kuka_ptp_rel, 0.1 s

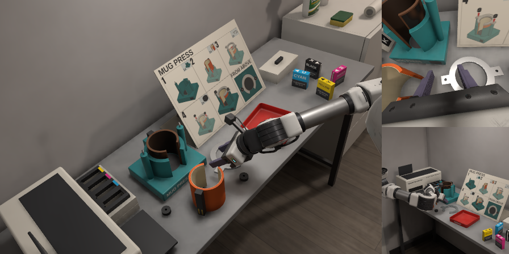R joints 51 87 -107 131 -143 50 58, 699 189 61, 56 46 -69, 65 -76 2, 57. Torso joints 618. Base. Camera 44 439 816, 72 -20 -66, -36 -93 -12

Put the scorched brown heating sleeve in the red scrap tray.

PTP_REL {A1 -0.12, A2 3.21, A3 2.98, A4 -0.36, A5 5.85, A6 -1.35, A7 -2.81}
GRIP(23.7)
